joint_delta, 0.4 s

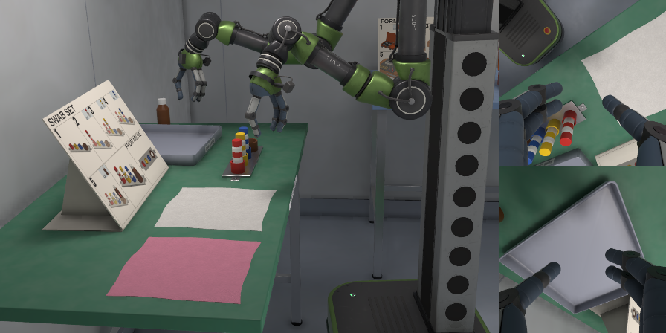R joints 2 24 88 -14 -73 -141, 680 -245 147, 11 18 -98, -79 61 2, 53, tips 0 -36 145, 12 35 147, -12 35 147. L joints -7 -8 131 -31 -95 -138, 423 234 165, 0 0 -100, 71 71 0, 48, tips 0 33 146, 12 -32 147, -12 -32 147. Torso joints 666. Base. Camera 408 1756 595, 4 -94 -33, -100 -3 -4

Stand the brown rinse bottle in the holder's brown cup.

R591623291488610595501t500500500i500500500m500500500 L500500500500500500501t500500500i500500500m500500500 B500500500
